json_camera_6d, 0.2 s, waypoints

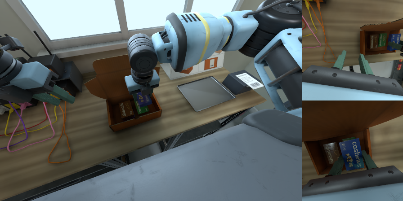R -37 -19 440, -6 48 88, 93 -29 23, 55. L -270 -1 306, 12 43 89, 99 -14 -7, 40. Base. Head -18 53. Camera 447, 0 -60 -80
{"right": {"position": [-0.037, -0.019, 0.440], "rotation": [-0.366, -0.828, 0.425, 0.928, -0.294, 0.227], "gripper": 0.055}, "left": {"position": [-0.270, -0.001, 0.306], "rotation": [-0.099, -0.889, 0.446, 0.988, -0.143, -0.065], "gripper": 0.040}, "base": [0.000, 0.000, 0.000], "head": [-0.314, 0.925]}

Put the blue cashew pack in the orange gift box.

{"right": {"position": [-0.045, -0.009, 0.452], "rotation": [-0.345, -0.836, 0.427, 0.936, -0.273, 0.221], "gripper": 0.051}, "left": {"position": [-0.269, -0.001, 0.307], "rotation": [-0.099, -0.890, 0.446, 0.988, -0.143, -0.066], "gripper": 0.040}, "base": [0.000, 0.000, 0.000], "head": [-0.313, 0.925]}
